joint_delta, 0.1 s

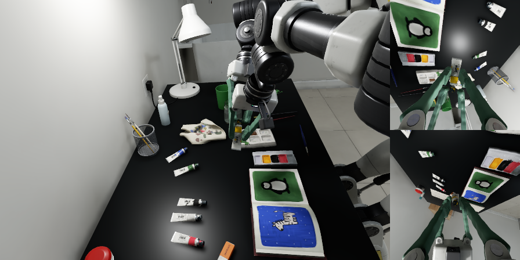R joints 109 19 -71 100 -62 -10 50, 580 91 194, 14 67 -73, -89 -23 -38, 23. L joints 131 34 -95 114 -70 -7 82, 583 128 168, 26 -26 -93, 97 7 25, 21. Torso joints 355. Camera 597 687 582, 16 -80 -58, -99 -12 -11

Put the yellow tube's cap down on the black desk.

R484495524498480489648500 L500500500500500500500497
